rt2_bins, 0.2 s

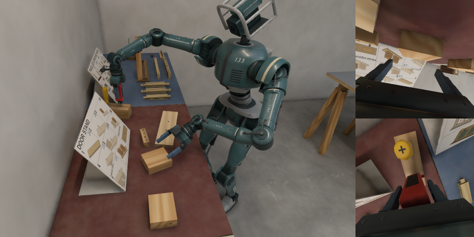R 548 -426 165, -1 -1 -100, -68 -73 1, 64. L 559 43 83, 87 -17 -46, 19 98 0, 110. Base. Camera 1023 692 822, -52 -63 -58, -78 62 3

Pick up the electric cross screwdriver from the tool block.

0 128 128 125 128 128 128 107 128 128 128 128 128 128 0 128 128 128
